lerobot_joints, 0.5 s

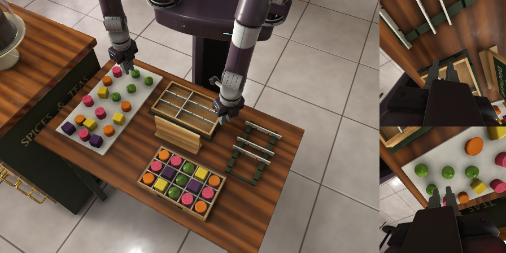R joints 29 10 55 114 -41 0 -49, 255 -296 112, 0 0 -100, 87 -49 0, 16. L joints -12 27 51 91 3 12 47, 377 117 78, 0 -1 -100, 60 -80 1, 20. Torso joints 774. Base. Camera 952 122 939, -51 -12 -85, -24 97 0
{"right_j1.pos": 28.9, "right_j2.pos": 10.2, "right_j3.pos": 55.5, "right_j4.pos": 114.4, "right_j5.pos": -40.6, "right_j6.pos": 0.0, "right_j7.pos": -48.7, "right_grip.pos": 17, "left_j1.pos": -12.4, "left_j2.pos": 26.6, "left_j3.pos": 50.9, "left_j4.pos": 90.6, "left_j5.pos": 2.5, "left_j6.pos": 11.9, "left_j7.pos": 46.8, "left_grip.pos": 22, "t1.pos": 773.5, "forward.pos": 0.0, "left.pos": 0.0, "turn_left.pos": 0.0}

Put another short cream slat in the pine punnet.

{"right_j1.pos": 28.9, "right_j2.pos": 10.1, "right_j3.pos": 55.6, "right_j4.pos": 114.3, "right_j5.pos": -40.6, "right_j6.pos": 0.1, "right_j7.pos": -48.7, "right_grip.pos": 17, "left_j1.pos": 0.3, "left_j2.pos": 29.3, "left_j3.pos": 48.4, "left_j4.pos": 87.5, "left_j5.pos": 0.8, "left_j6.pos": 14.7, "left_j7.pos": 57.8, "left_grip.pos": 22, "t1.pos": 773.5, "forward.pos": -0.1, "left.pos": 0.0, "turn_left.pos": 0.0}
